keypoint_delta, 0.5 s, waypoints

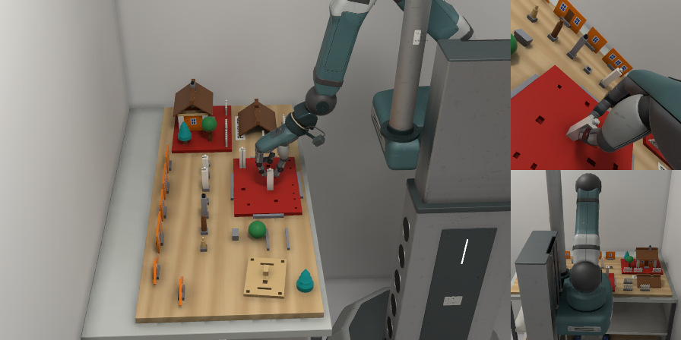R 32 1039 1402, -4 100 -1, -100 -4 -3, 6, tips 15 32 125, 15 61 126, 7 44 70. Base. Camera 1118, 0 59 81, 100 1 0

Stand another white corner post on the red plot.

R488460500510500501491499500t500494500i500507500m500500502 B500500500
